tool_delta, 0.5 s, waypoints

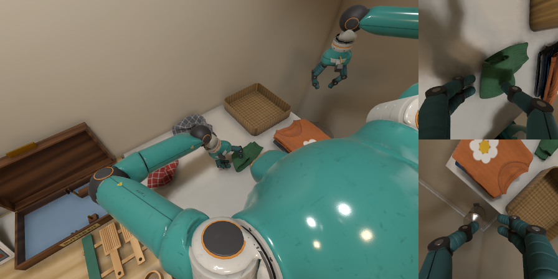R 414 513 644, 1 100 0, -97 1 23, 32, tips 0 -25 145, 12 24 147, -12 24 147. L 48 705 432, 49 87 11, 84 -50 22, 44, tips 0 31 145, 12 -30 147, -12 -30 146. Base. Camera 1545, -6 79 61, 100 8 0

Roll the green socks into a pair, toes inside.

R500500500500500500499t500500500i500500499m500500500 L499503517500500500498t500498500i500503500m500502500 B500500500
